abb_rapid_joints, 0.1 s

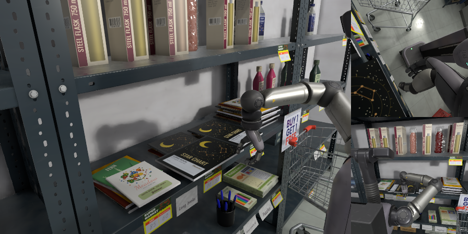R joints 126 46 75 115 118 91 50, 415 -91 48, 55 15 -82, -79 -22 -57, 27, tips 13 20 104, 18 60 105, 3 59 105, -10 60 102. Torso joints 594. Base. Camera 26 596 459, 68 -65 -32, -70 -71 -5
MoveAbsJ [126.0,45.5,74.5,115.1,118.3,91.3,50.5], vmax, fine, tool0;
g_MoveTo 27.2;
Set_thumb [12.6,19.7,104.4];
Set_index [17.7,59.8,104.8];
Set_middle [3.3,59.1,105.2];
Set_ring [-10.3,59.9,102.4];
Set_torso [593.5];
Set_base [0.0,0.0,0.0];

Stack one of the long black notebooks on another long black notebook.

MoveAbsJ [122.9,33.9,75.4,104.5,119.5,89.8,52.4], vmax, fine, tool0;
g_MoveTo 27.7;
Set_thumb [12.7,19.5,104.4];
Set_index [17.7,59.7,104.8];
Set_middle [3.8,58.8,105.1];
Set_ring [-10.3,59.5,102.5];
Set_base [0.1,0.0,0.0];
